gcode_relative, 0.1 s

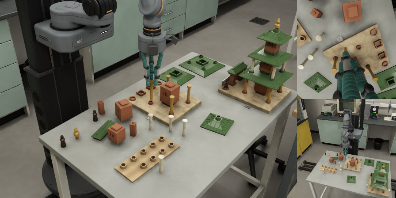R 467 69 166, 1 -1 -100, -96 -28 -1, 18. Camera 1225 -765 856, -56 60 -57, 73 68 0

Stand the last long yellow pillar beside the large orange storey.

G91 G1 X-14.0 Y14.1 Z-12.2 A0.0 B0.0 C0.0 S13.6
